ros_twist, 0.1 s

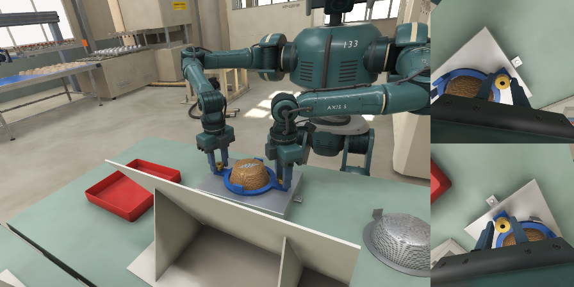R 485 -240 61, 1 1 -100, -92 38 0, 36. L 484 -36 61, 0 -1 -100, 75 67 0, 37. Base. Camera 1037 129 478, -74 -50 -45, -51 85 -11

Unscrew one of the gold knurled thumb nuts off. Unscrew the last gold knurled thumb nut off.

right_twist: {linear: {x: 0.000, y: 0.000, z: 0.000}, angular: {x: 0.00, y: 0.00, z: 0.00}}
right_gripper: {position: 0.002}
left_twist: {linear: {x: 0.000, y: 0.000, z: 0.000}, angular: {x: 0.00, y: 0.00, z: 0.00}}
left_gripper: {position: 0.001}
cmd_vel: {linear: {x: 0.000, y: 0.000}, angular: {z: 0.00}}
